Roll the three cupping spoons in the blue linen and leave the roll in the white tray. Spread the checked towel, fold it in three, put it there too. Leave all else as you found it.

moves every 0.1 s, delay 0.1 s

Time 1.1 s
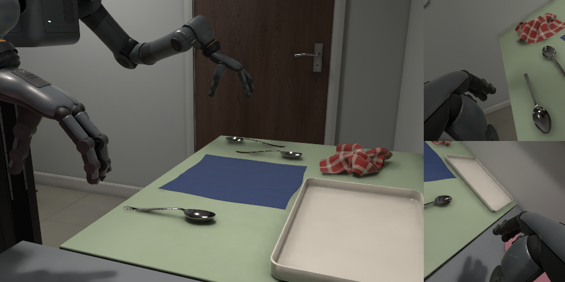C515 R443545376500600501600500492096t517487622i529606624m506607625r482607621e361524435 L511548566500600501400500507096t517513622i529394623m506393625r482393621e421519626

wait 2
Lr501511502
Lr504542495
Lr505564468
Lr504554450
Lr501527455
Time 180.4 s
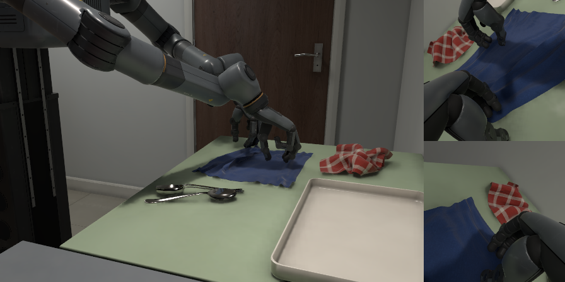C515 R537579494500600500600500498028t517525623i526569624m506569625r487541566e443506441 L518579535481598508425480563028t517475624i526431624m506431624r487460567e455506615

R499508500500500500500 L500504500
hold
R500500500
hold
L500500500
R500501500 L500501500
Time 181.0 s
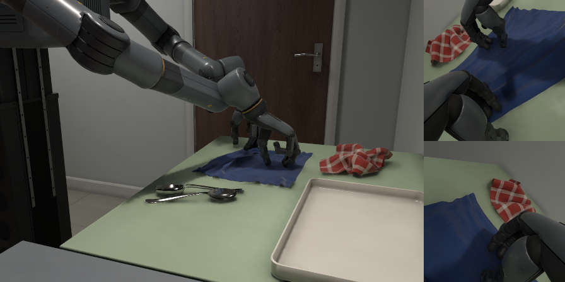C515 R537581494500600500600500498028t517525623i526569624m506569624r487541566e443507442 L518580534481598508425480563028t517475624i526431624m506431624r487460567e455507615

L500502500
R500502500 L500503500
hold
Rt500500501 Lm500499501
hold
Rt499499501i500500501 Li500499501
hold
L499503501
L494503503
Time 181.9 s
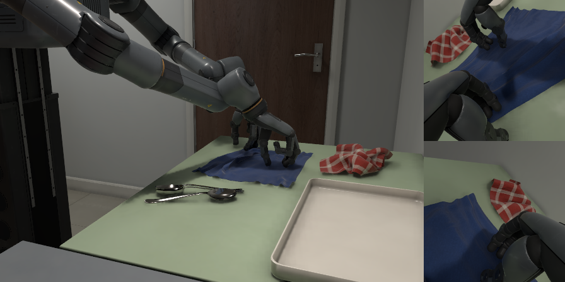C515 R537581494500600500600500498028t517525624i525569625m506569625r487541566e443507442 L518580534482598508424481563027t517475624i525432625m506432624r487460567e455507615

Rt500499500i500500499 L490502505m500498501
L487502507i500498500
Ri500501499 L486503507
R500502499i500501500 L486503507m500499501
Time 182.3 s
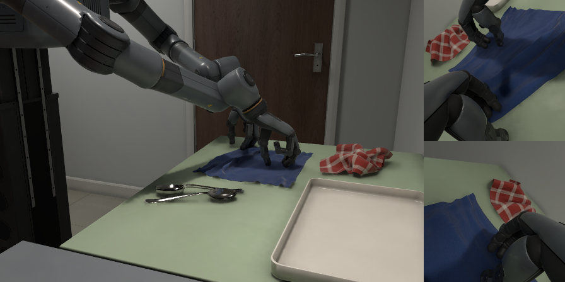C515 R537581494500600500600500498028t516525624i525568624m506569625r487541566e443507442 L515580536482598508425481563028t517475624i526431625m506431625r487460567e453506617

L485502507
Rt500498500 L485502507
L486503506
L486503507i500501500
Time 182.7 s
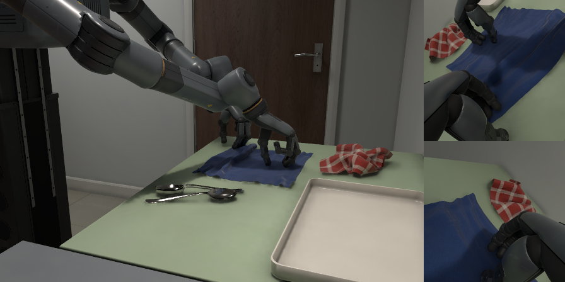C515 R537581494500600500600500498028t517525624i526570624m506569625r487541566e443507442 L508580539482598508424481563028t517475624i526430625m506431625r487460567e448503621

L486502507m500498501
L486502506
L488502505
L492502504
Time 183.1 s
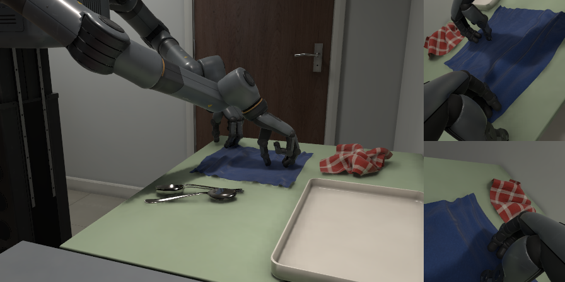C515 R537581494500600500600500498028t517525624i526570624m506569625r487541566e443507442 L503580542482598508425481563028t517475624i526431625m506431625r487460567e444501624

hold
hold
hold
R500490500 L500495500
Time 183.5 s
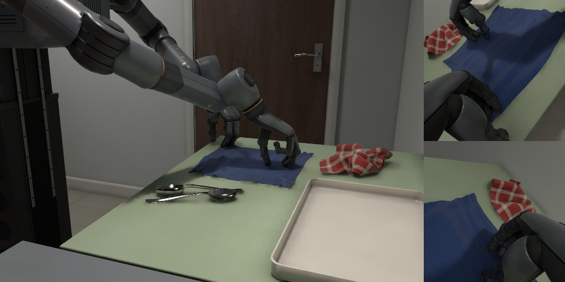C515 R537581494500600500600500498029t517524624i526570624m506569625r487541566e443507442 L502580542482598508425481563028t517475624i526431625m506431625r487460567e443501624

R498478498t500499500 L500487500
R487470492501500502500 L503476499500500501500
R475468484502500505500t500501500 L508469498500501501500m500501499
R465470477503500507500e486488456 L518468493500502502500
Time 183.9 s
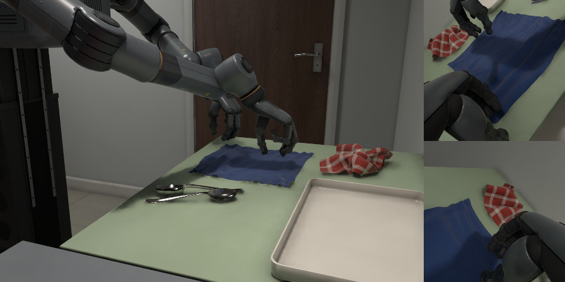C515 R532569491497600502600503498029t517524624i526570624m506569625r487541566e441504431 L503571542481598508425480563028t517475624i526431625m506430625r487460567e446495626

R460475473503500508500e482487455 L527472491501503503500
R459478473503500509500 L532475491501504503500
R459478473503500509500 L532476491500504503500
R458478474503500509500 L529476491500504503500
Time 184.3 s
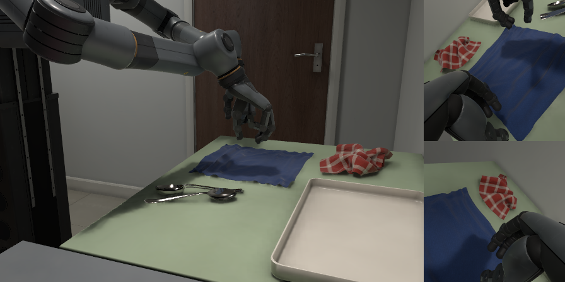C515 R513559479486599507599515498029t517524624i526570624m506569625r487541566e431499413 L516559538477597510429476567028t517475624i526431625m506431625r487460567e458492622

R459479475503499509500 L526477492500503503500
R468483480503499508500 L520483494500502502500
R478488486502500505500 L514489496
R489494493500500503500 L507495498500501500500
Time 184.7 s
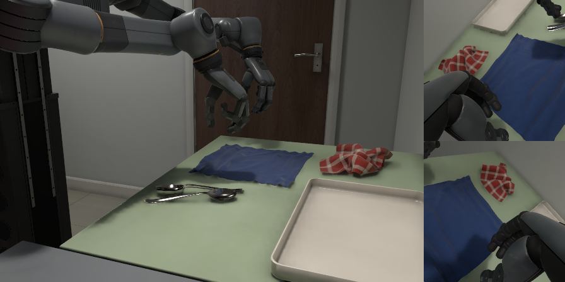C515 R500551472477597511597523499029t517524624i526569624m506569625r487541566e422495404 L524552535474596511433474569028t517475624i526431625m506431625r487460567e464492617

R496499498500500502500
L500500501500500500500
hold
R500500499 L499500498t500498500i500502500m500502500
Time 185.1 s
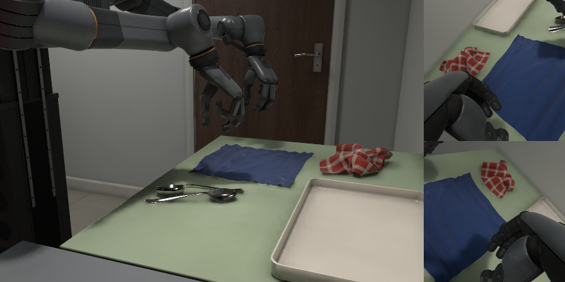C515 R498551471475596511597525499029t517524624i526569624m506569625r487541566e420494402 L526551535474596511433474570028t517475624i526431625m506431625r487460567e466492616

R499500492 L495502489501502497500t500495499i500503499m500502499r500500499
R498500482499500499500e490493491 L489504478501505494500t500498500i500502500m500502500r500499500
R496500470e483490486 L483506465501508490500r500499500
R495501460499501498500e476489483 L477508455501510488500r500500501
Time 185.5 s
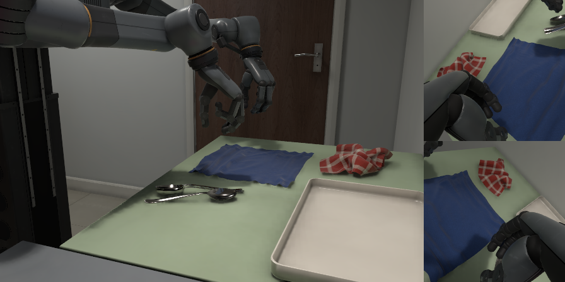C515 R497551463476596510597525499029t517524624i526569624m506569625r487541566e416491398 L522553526483598514436479574023t517473624i525433625m506433624r487459567e466496614

R494501456e474488483 L475509451501510487500t500501500
R494501455499500498500e473487484 L475509450501510486500
R495501455499501498500e473486486 L475510451501511486500
R495500455499501498500 L475510451501511486500
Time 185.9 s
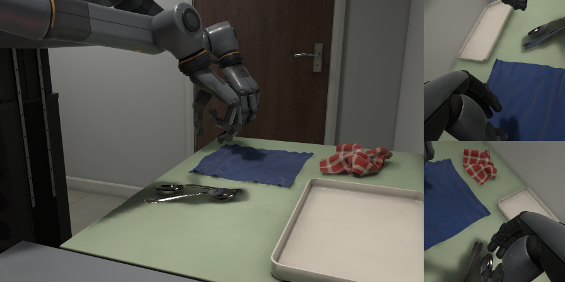C515 R495551446479597509598522498029t517524624i526569624m506569625r487541566e407487393 L512556507503599516444488582024t517473624i525433625m506433625r487460567e468505606

R494500454499500498500 L475510451501511486500r500500499
R494501454499500498500 L475510451501511486500
R495501454499501498500 L475510451501511487500
R494501455499501498500 L476511451501511487500
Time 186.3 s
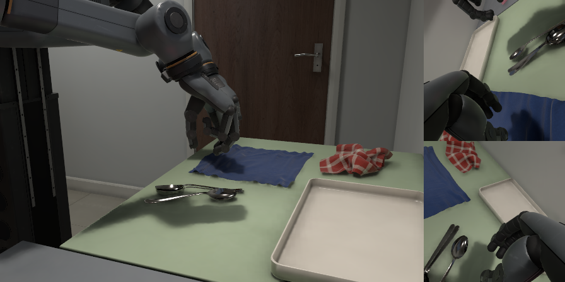C515 R492551426482598508598518497029t517524624i526569624m506569625r487541566e396481388 L502561486526595516457497590024t517474624i525433625m506433625r487460567e469516591

R495500455499501498500 L476510452501511486500
R494501455499501498500 L475510452501511486500
R495501456499500498500 L475511453500511487500e500509460
R495500460499500498500 L477510455500510488500
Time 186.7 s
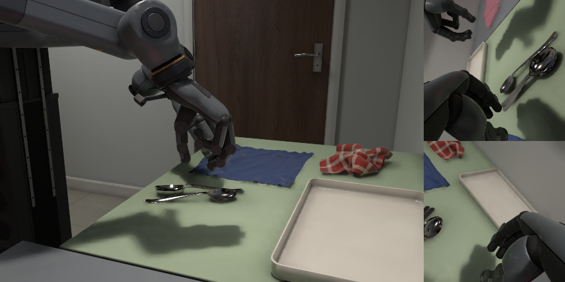C515 R489552403485599506599515495029t517524624i526569624m506569625r487541566e387475386 L490566461550586510475503597024t517474624i525433625m506433625r487460566e469524569

R496500469499501498500e493491499 L482508465501508490500
R497500480e498492499 L488506476500506493500
R499500491e499498500 L494503488
R500500498499500500500e499500500 L498501497500501499500
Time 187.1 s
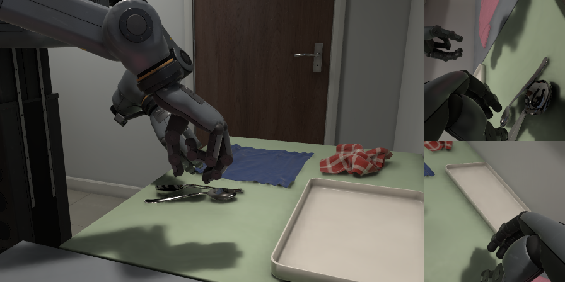C515 R488552393487599506599513495029t517524624i526569624m506569625r487541566e385472386 L485568450560580506484505599024t517474624i525433625m506433625r487460566e467526559

hold
hold
R500499500
hold
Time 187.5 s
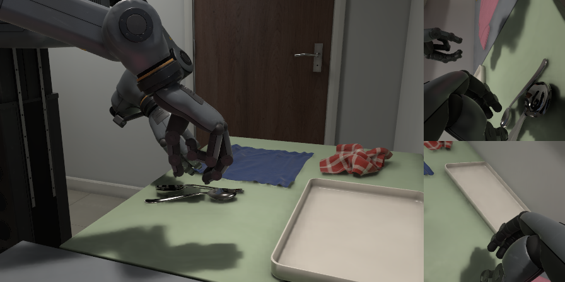C515 R488552393487599505599513495029t517524624i526569624m506569625r487541566e385472386 L485568450560580506484504599024t517474624i525433625m506433625r487460566e468526558

L501504501
L502513502
L502520502
L501524502500499500500
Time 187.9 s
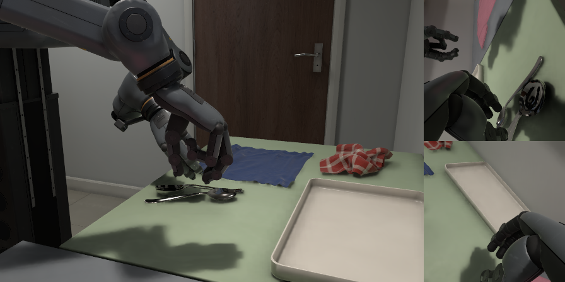C515 R488552393487599505599513494029t517524624i526569624m506569625r487541566e385472386 L485573450560580506484504599024t517474624i525433625m506433625r487460566e466526559

L501522502
L500516500
L500510500
hold
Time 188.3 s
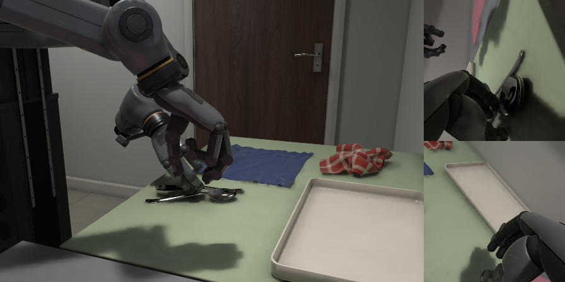C515 R488552393487599505599513494029t517524624i526569624m506569625r487541566e385472386 L485580450560580507483505598024t517474624i525434625m506433625r487460566e464528558

hold
hold
Lt500495500i500505500m500505500
hold
Lt500495500i499505500m500505500
